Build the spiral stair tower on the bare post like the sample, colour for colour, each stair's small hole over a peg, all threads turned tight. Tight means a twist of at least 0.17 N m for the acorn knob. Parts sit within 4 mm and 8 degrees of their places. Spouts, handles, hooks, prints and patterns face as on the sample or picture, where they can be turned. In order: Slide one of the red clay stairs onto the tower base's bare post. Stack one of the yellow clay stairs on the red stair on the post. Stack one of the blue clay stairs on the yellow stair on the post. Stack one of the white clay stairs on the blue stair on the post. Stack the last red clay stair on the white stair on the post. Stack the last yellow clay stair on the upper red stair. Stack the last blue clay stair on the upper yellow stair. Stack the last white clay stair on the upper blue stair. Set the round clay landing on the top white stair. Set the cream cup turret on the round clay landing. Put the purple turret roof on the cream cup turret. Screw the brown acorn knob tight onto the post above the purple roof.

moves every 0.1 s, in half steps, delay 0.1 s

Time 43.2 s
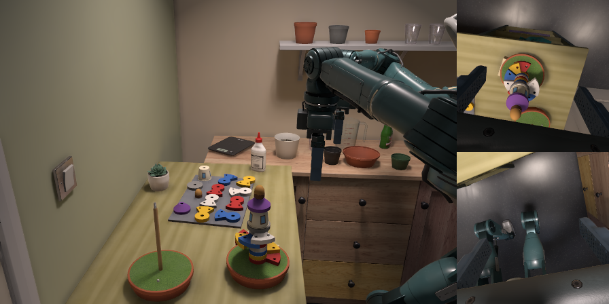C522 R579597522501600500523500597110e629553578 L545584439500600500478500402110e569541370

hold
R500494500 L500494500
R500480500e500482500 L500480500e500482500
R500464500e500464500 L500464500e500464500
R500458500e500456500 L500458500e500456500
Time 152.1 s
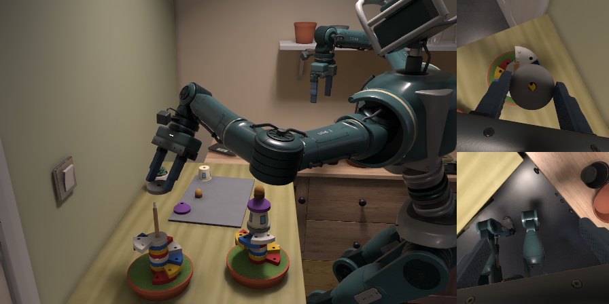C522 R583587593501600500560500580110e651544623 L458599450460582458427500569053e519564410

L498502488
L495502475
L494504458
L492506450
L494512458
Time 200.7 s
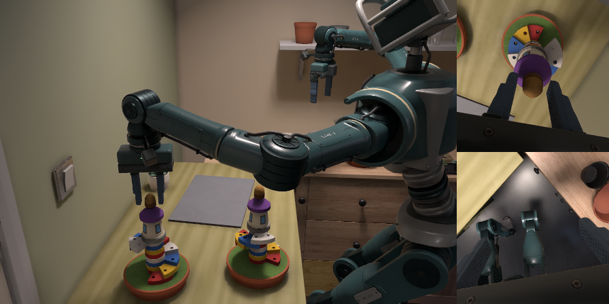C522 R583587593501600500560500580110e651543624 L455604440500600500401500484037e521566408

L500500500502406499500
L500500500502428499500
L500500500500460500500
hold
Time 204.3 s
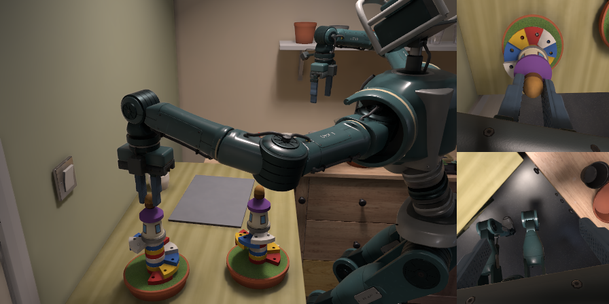C522 R583587593501600500560500580110e651543623 L455605440501600500590499456023e521566408

L499506498500606503500
L499506498501606502500
L499506498501608502500
L499506498501604502500
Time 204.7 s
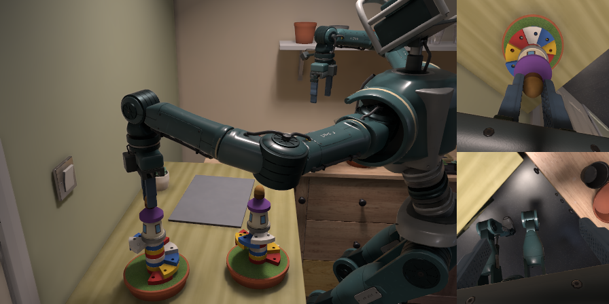C522 R583587593501600500560500580110e651543623 L455605440501600500533499406023e521566408

L499506498501590502500
L499506498501570502500
L499506498501540502500
hold
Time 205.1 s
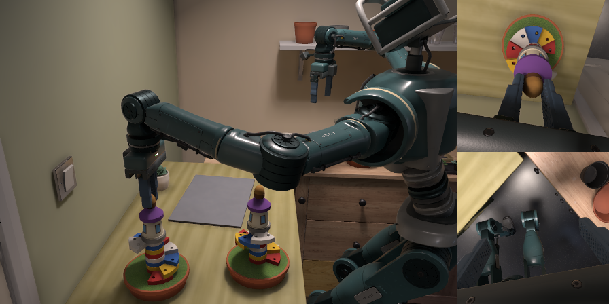C522 R583587593501600500560500580110e651543623 L455605440500600500476500403023e521566408

hold
hold
L499506498501500502514
L499504498501496502500
L499502498500474500500
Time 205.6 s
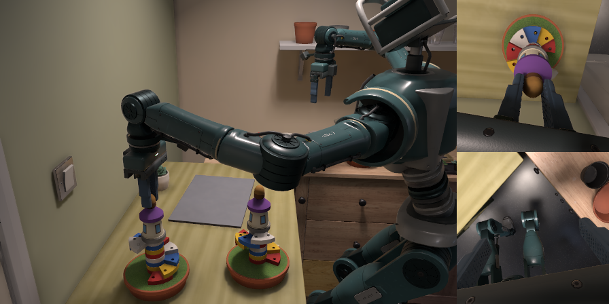C522 R583587593501600500560500580110e651543623 L455605440500600500473500404026e521566408

L500498500500446500500
L500498500500418500500
L500500500501398502500
L500500500500390500500
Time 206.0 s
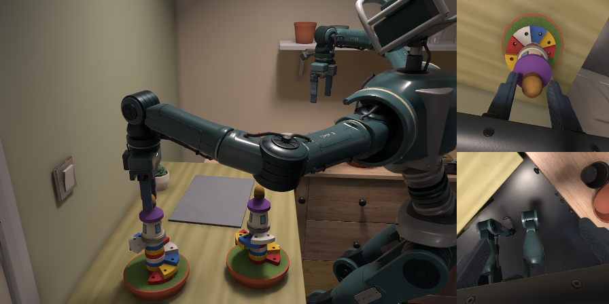C522 R583587593501600500560500580110e651543623 L455605439500600500518500402037e521566408

L500500500500390500500
L500498500500390500500
L502500499500388500500
L502500499502388499500
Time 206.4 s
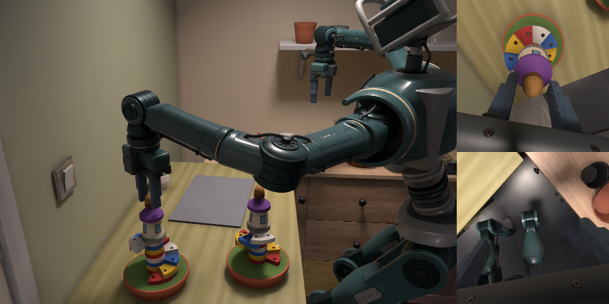C522 R583587593501600500560500580110e651543623 L455605439500600499578500437037e521567408

L500500500501388502500
L500500500500388500500
L500500500500390500500
L501500502500388500500e504496499
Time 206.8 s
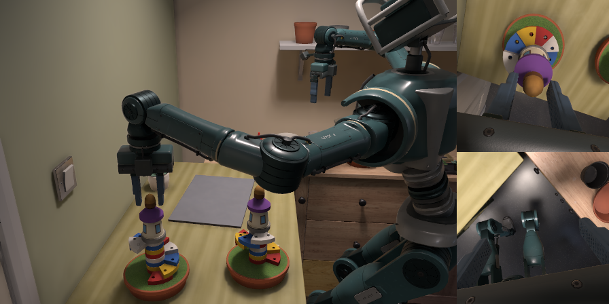C522 R583587593501600500560500580110e651543623 L455605439500600500599500514037e521567408

L503500500500388500500
L500500500500390500500
L500502500500390500500
L501500502500388500500
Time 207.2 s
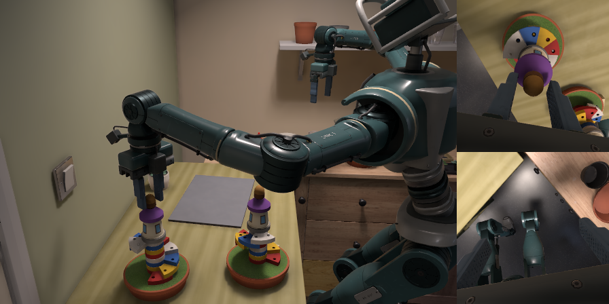C522 R583587593501600500560500580110e651543624 L456605439500600499558500582037e521567408

L501500502501388502500
L500500500501388502500
L498500501502390499500
L498500501502390499500
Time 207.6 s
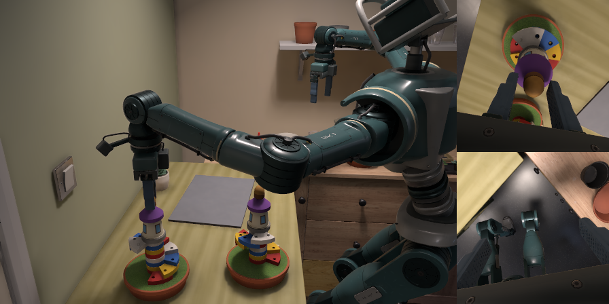C522 R583587593501600500560500580110e651543624 L456605439499600500479500598037e521567408

Re499500498 L498500501500388500500e500494500
L500500500500388500500
L500498500502388499500
L500502500502388499500
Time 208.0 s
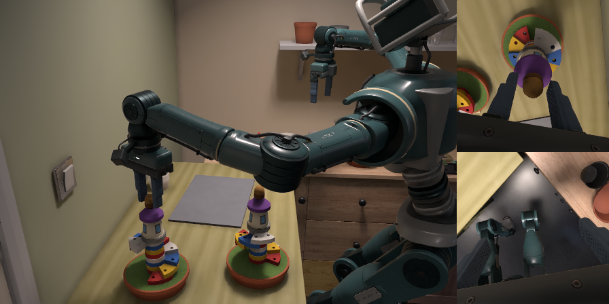C522 R583587593501600500560500580110e651543623 L455605440499600500415500552037e521566408

L498500501500388500500
L500500500500388500500
L500500500500392500500
L499500498502408499500
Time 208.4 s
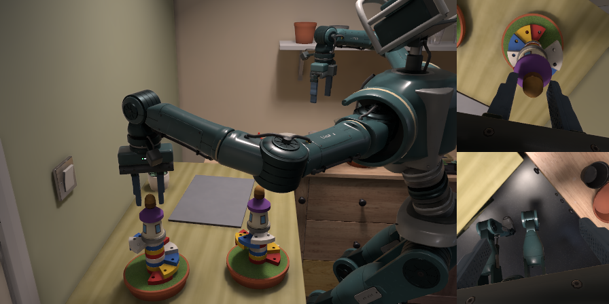C522 R583587593501600500560500580110e651543623 L455605440500600500404500473037e521567408

L499500498502428499500
L500500500500458500500
hold
hold
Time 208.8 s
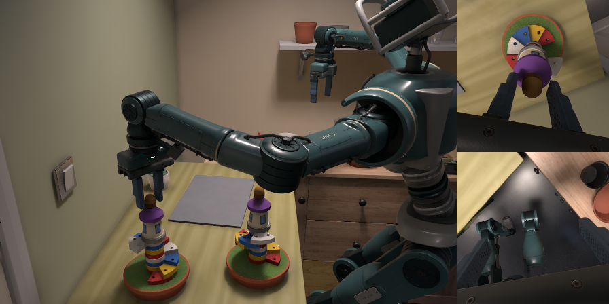C522 R583587593501600500560500580110e651543623 L455605440500600500430500428037e521567408

L500500500500502500478
hold
hold
hold
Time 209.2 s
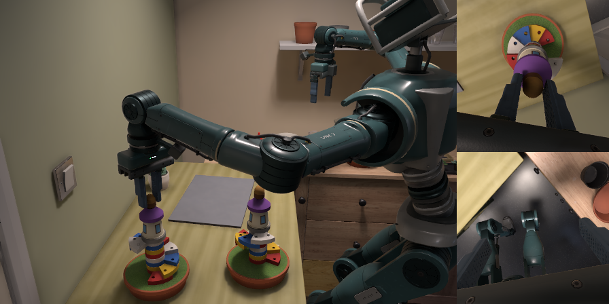C522 R583587593501600500560500580110e651543623 L455605440500600500431500428024e521567408

L500502500500502500490
L500504500500514500490
L500508500500534500500
L500508500500566500500
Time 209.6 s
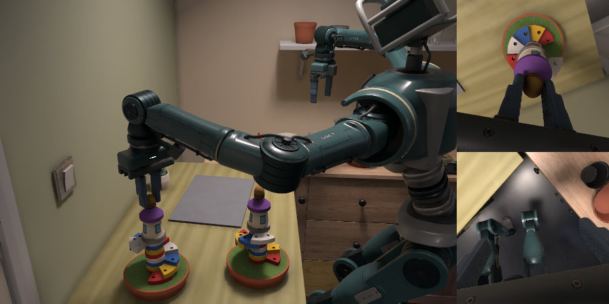C522 R583587593501600500560500580110e651543623 L455605440500600500428500431023e521567408

L500508500500594500500
L500508500500606500500
Re500500500 L500508500500610500500e503494497
L500508500498610501500
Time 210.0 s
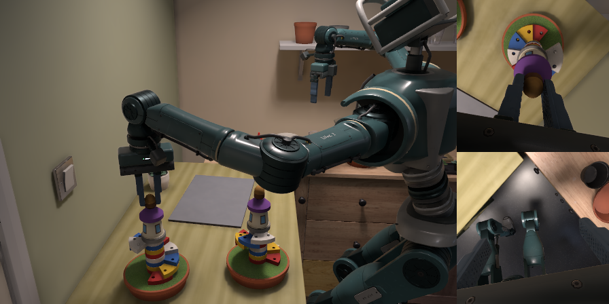C522 R583587593501600500560500580110e651543623 L455605440500600500401500484023e521567408

L502508499498610501500
L502508499498610501500
L502508499498612501500
L502508499498612501500
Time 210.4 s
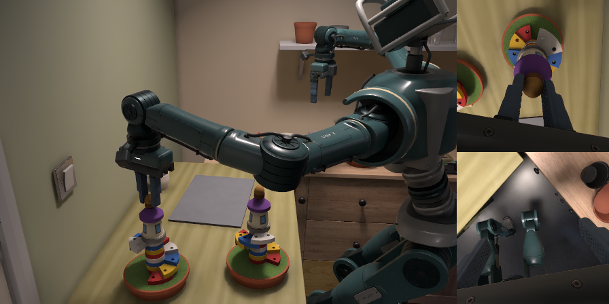C522 R583587593501600500560500580110e651543623 L455605440500600500419500559023e521566408

L502508499498610501500
L502508499498610501500
L502510499498610501500
L502510499500612503500
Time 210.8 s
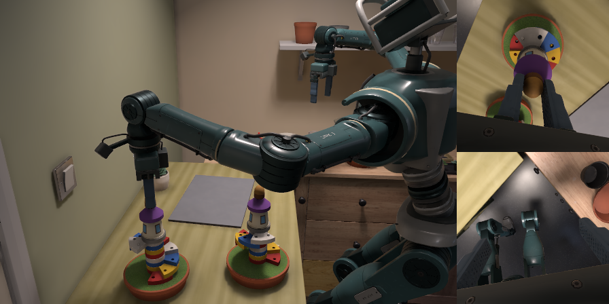C522 R583587593501600500560500580110e651543623 L455605440501600500486500599023e521567408

L500510497498612501500
L500510497498610501500
L500510497498610501500
L500510497498610501500
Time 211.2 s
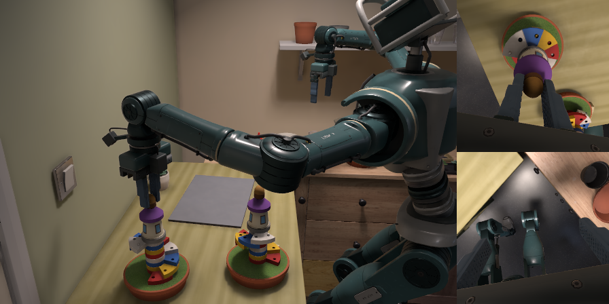C522 R583587593501600500560500580110e651543623 L455605440500600500569500572023e521567408

Re500500500 L500510497498610501500e505494496
L500510497498612501500
L500510497498610501500
L500510497500610503500
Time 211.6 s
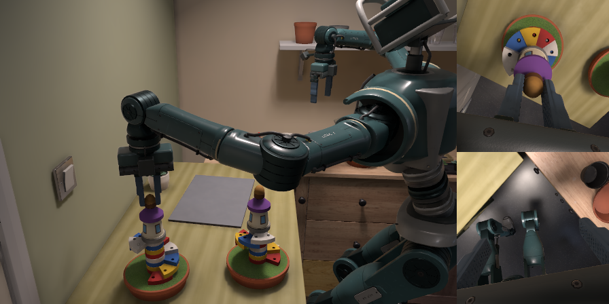C522 R583587593501600500560500580110e651543623 L455605440501600500600499500023e521566408

L499512498500610503500
L499512498500612503500
L499514498500612503500
L499514498500612503500
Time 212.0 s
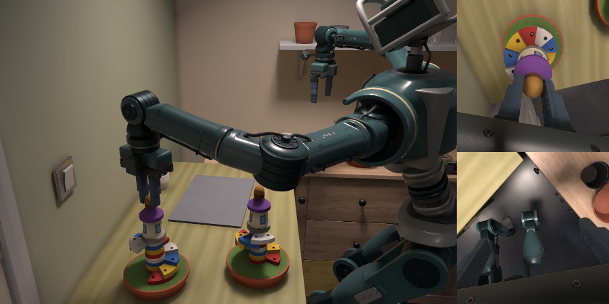C522 R583587593501600500560500580110e651543623 L455605440501600500570499429023e520567408

L499516498501608502500
L499516498501592502500
L499516498501574502500
L499516498501556502500
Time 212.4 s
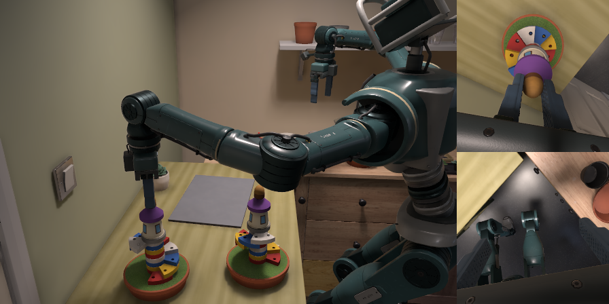C522 R583587593501600500560500580110e651543623 L455605440500600499512499401023e520567408

L499516498500540500500
L499516498500522500500
hold
hold
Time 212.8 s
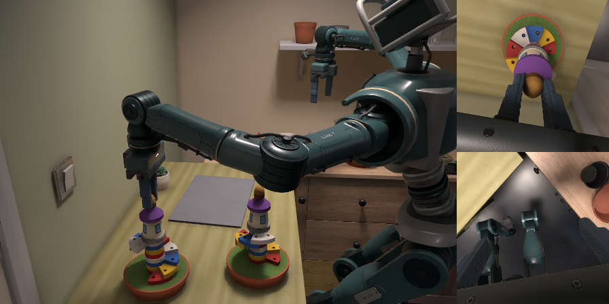C522 R583587593501600500560500580110e651543623 L455605440500600499482499402023e520567408

L499510498500500500514
L499504498500496500500
L499498498501474502500
L500494500501446502500
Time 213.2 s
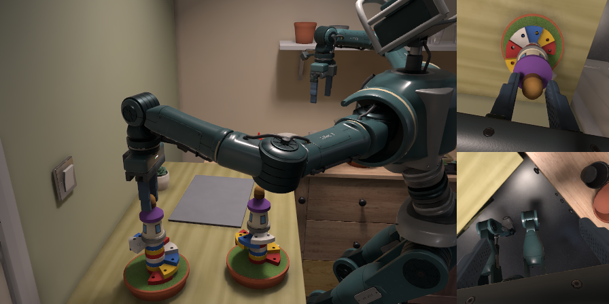C522 R583587593501600500560500580110e651543623 L455606439500600499483499402037e521567408

L500498500500418500500
L500500500502400499500e502494499
L500500500502392499500
L502500499500392500500
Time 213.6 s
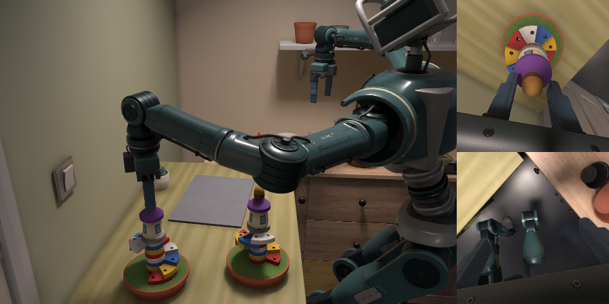C522 R583587593501600500560500580110e651543623 L455605439500600500536500407037e521567408

L502500499500390500500
L502500499500390500500
L500500500500390500500
L500500500500392500500
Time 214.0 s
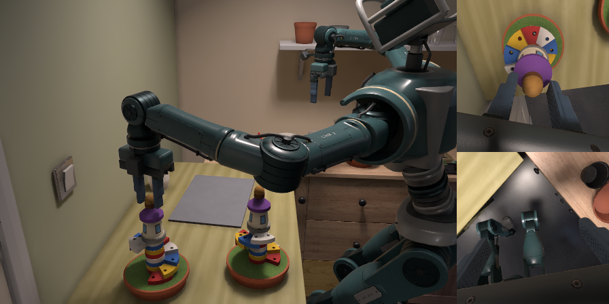C522 R583587593501600500560500580110e651542624 L455605439500600500592500461037e521567408

L500500500500390500500
L502500499500390500500
L501500502500390500500
L501500502500390500500
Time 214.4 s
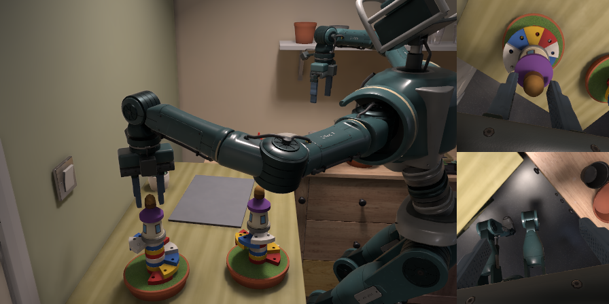C522 R583587593501600500560500580110e651542624 L455605439500600499588500548037e521567408

L501500502501390502500
Re502500499 L500500500501390502500e503494497
L500500500502390499500
L498500501502390499500
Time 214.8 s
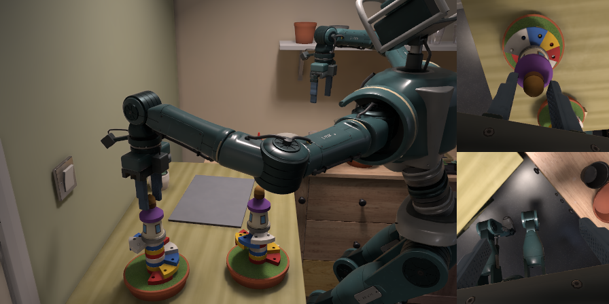C522 R583587593501600500560500580110e651543623 L456605439500600500526500597037e521566408

L501502502500392500500
L500500500500392500500
L500500500500390500500
L498500501500390500500
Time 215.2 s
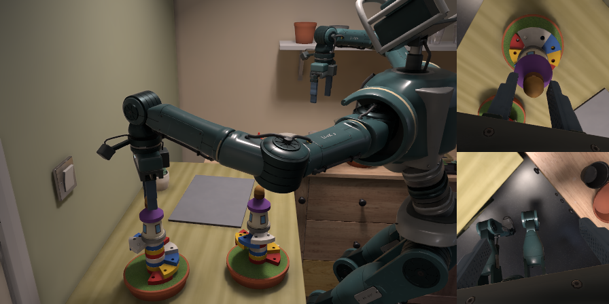C522 R583587593501600500560500580110e651542623 L456605439500600500458500591037e521567408

L498500501500390500500
L500500500502390499500
L500500500502390499500
L498500501502390499500
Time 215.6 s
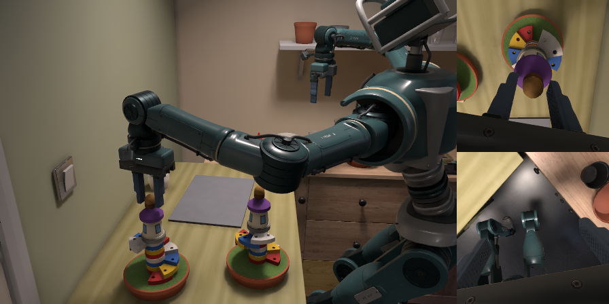C522 R583587593501600500560500580110e651542623 L455605440500600500405500532037e521567408

L498500501500390500500
Re502500499 L500500500500394500500e500494500
L500500500500408500500
L499500498500428500500
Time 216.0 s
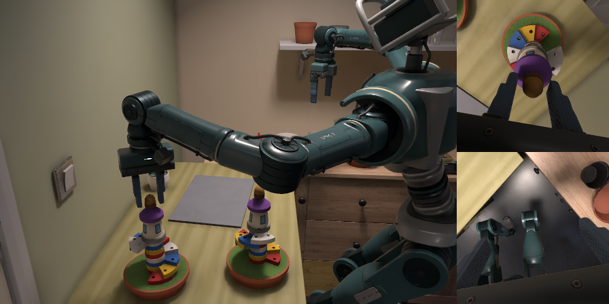C522 R583587593501600500560500580110e651542623 L455605440500600500415500447037e521567408

L499502498500460500500
L500500500
L500498500500498500500
L500500500502500499478
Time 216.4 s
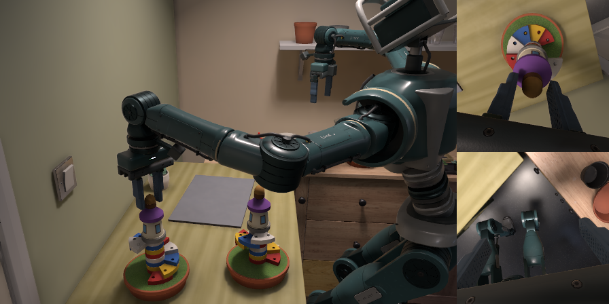C522 R583587593501600500560500580110e651542623 L455605440499600500431499428037e521567408

L500500500
hold
hold
hold
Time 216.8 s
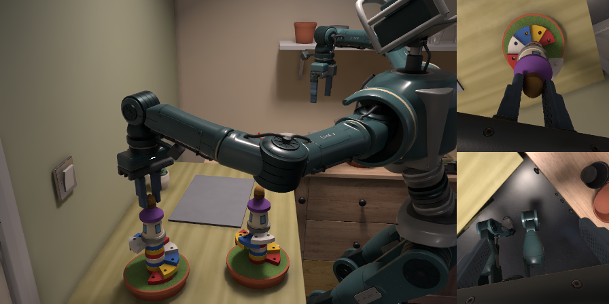C522 R583587593501600500560500580110e651542623 L455605440500600500431500428024e521567408

hold
L500500500498500501490
L500504500
L500508500498502501500
L499508498498514501500
L500508500498532501500
L500508500498560501500
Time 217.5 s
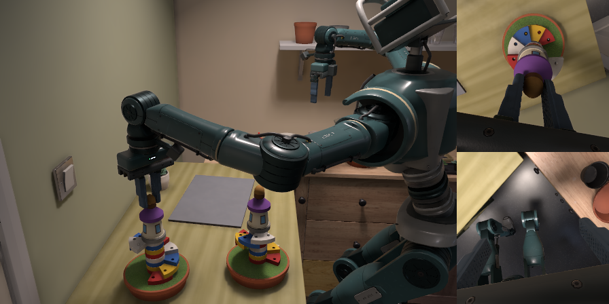C522 R583587593501600500560500580110e651542623 L455605440500600500426500433023e521567408

L500508500498584501500
L500508500498596501500
L500508500498600501500
L500510500498600501500
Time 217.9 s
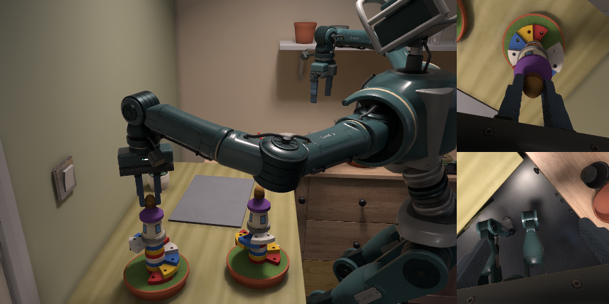C522 R583587593501600500560500580110e651542623 L455605440501600500401501486023e521567408

L502510499500600503500
L502512499500600503500
L500512500500600503500
L500514500500602503500
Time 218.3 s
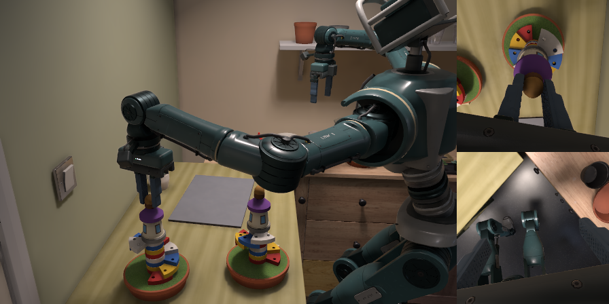C522 R583587593501600500560500580110e651542623 L455605440501600500416501555023e520567408

L502514499501598502500e508498494
Re497506503 L500514497501586502500e506496492
L500514497501568502500
L500514497500552500500
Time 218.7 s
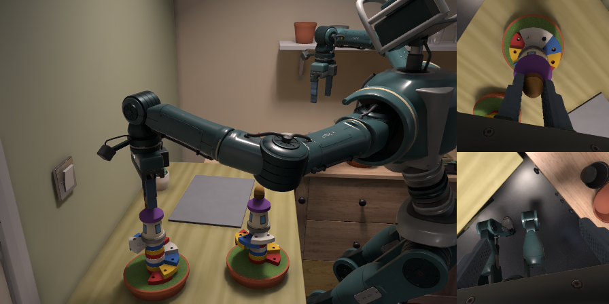C522 R583587593501600500560500580110e651543623 L455605440500600499466501594023e521566408

L502514499500540500500
L502514499500524500500
hold
hold
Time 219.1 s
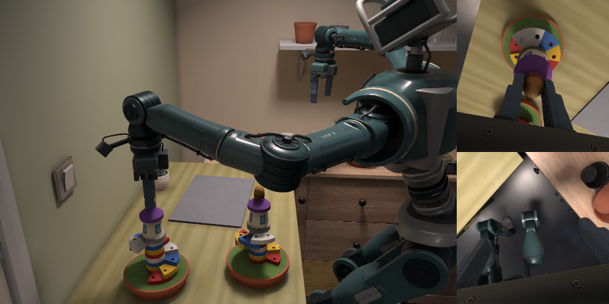C522 R583587593501600500560500580110e651543624 L455605440500600499488500599023e521567408

L500514497500528500500
L500514497500558500500
L500514497500584500500
L500514497500598500500
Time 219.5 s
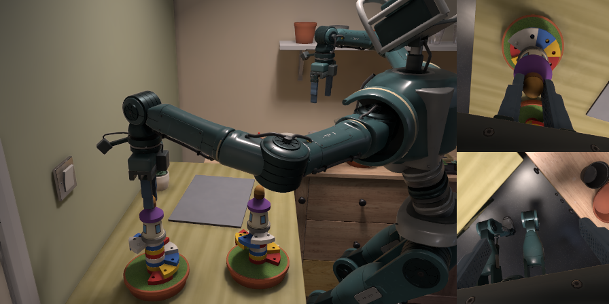C522 R583587593501600500560500580110e651543624 L455605440499600500515500599023e521567408

L500514497500584500500
L500514497499558498500
L500514497499532498500
hold
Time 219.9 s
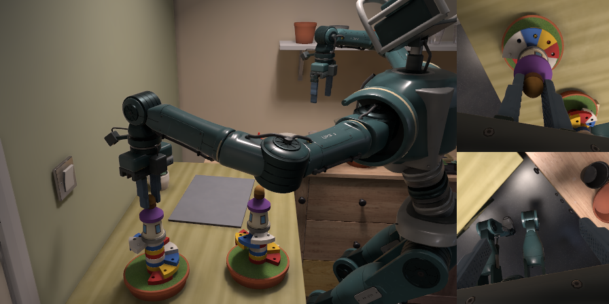C522 R583587593501600500560500580110e651543624 L455605439499600500563500578023e521567408

hold
L500514497499530498500
L500514497499560498500
L500514497497586500500
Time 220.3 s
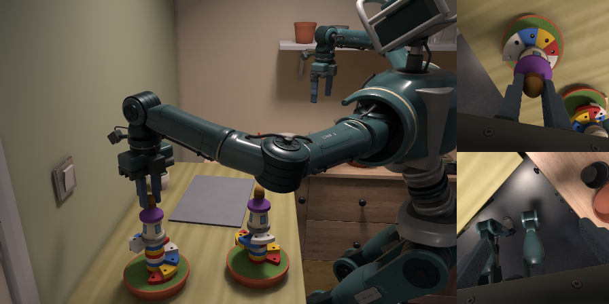C522 R583587593501600500560500580110e651543624 L455605439500600500573500568023e521567408

L500514497497598500500
L499514498497584500500
L499514498498558501500
L500514497498532501500
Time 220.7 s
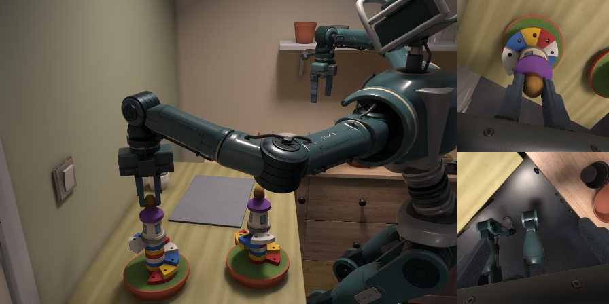C522 R583587593501600500560500580110e651543624 L455605439500600501599500516023e521567408

hold
hold
L499514498498530501500
L499514498498560501500
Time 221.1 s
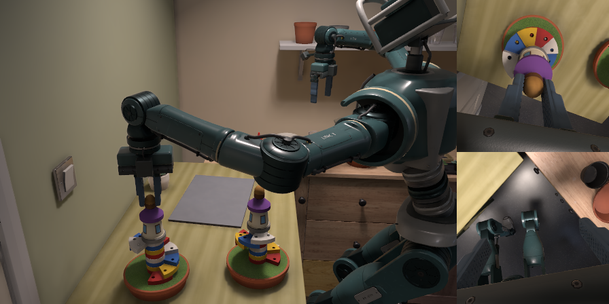C522 R583587593501600500560500580110e651543624 L455605439500600501600500506023e521567408

L499514498498586501500
Re500502500 L499514498498598501500e505494496
L499514498498584501500
L499514498498560501500
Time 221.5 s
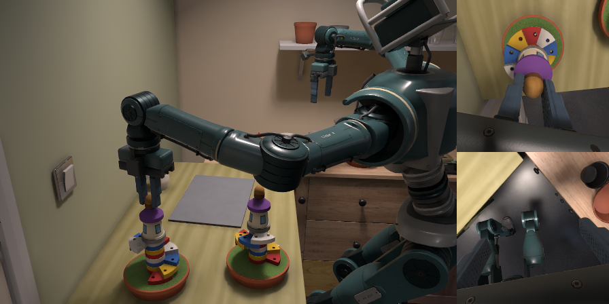C522 R583587593501600500560500580110e651543624 L455605439501600500586500449023e521567408

L499514498498534501500
hold
hold
L499510498498504501516
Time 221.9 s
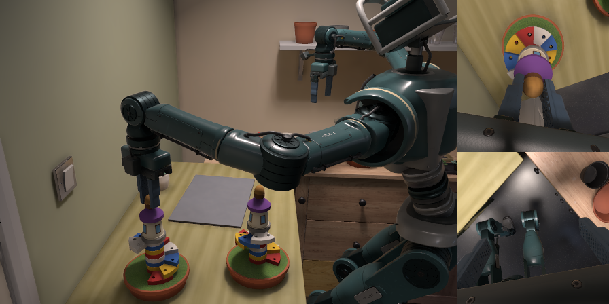C522 R583587593501600500560500580110e651543623 L455605439501600500575500434023e521566408

L499506498498504501527
L499494498
L502474499
L503450500
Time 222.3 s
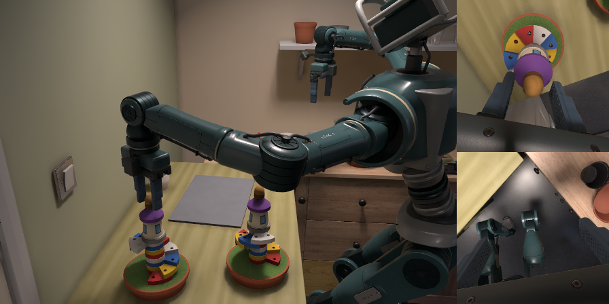C522 R583587593501600500560500580110e651543623 L455605439500600500574499433048e521566408

L507434502
L521436503
L538448505
L553468507
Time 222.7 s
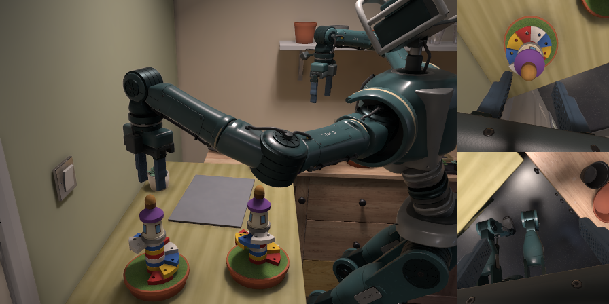C522 R583587593501600500560500580110e651543623 L458592440500600500574500433050e520564409

L559484511
L548494507
L531498503
L514500501
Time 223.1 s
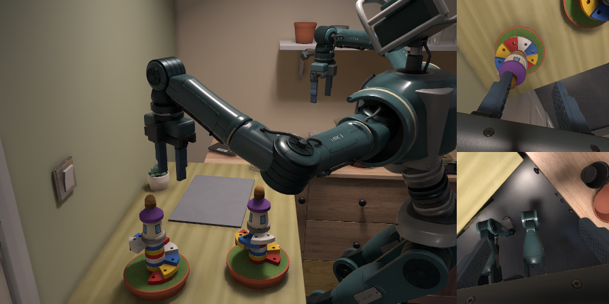C522 R583587593501600500560500580110e651543623 L469588441500600499574500433050e524565404

hold
hold
L500502500
hold
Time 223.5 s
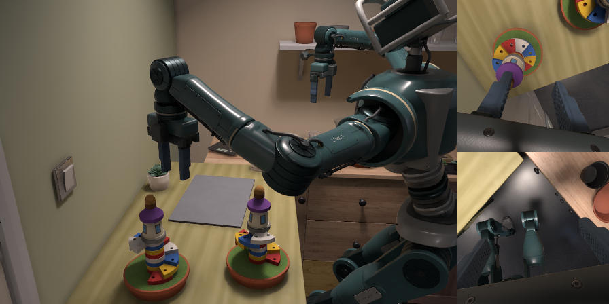C522 R583587593501600500560500580110e651543623 L470588442500600500574500433050e525566403

hold
hold
hold
hold
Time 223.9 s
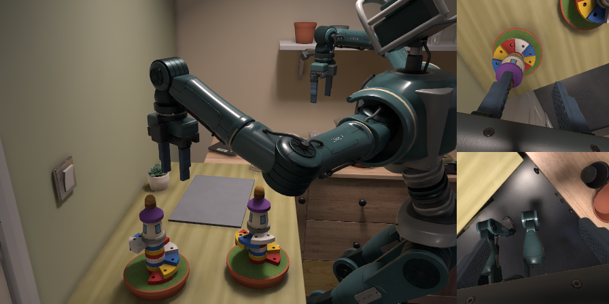C522 R583587593501600500560500580110e651543623 L470589441500600500574500433050e525566403

done
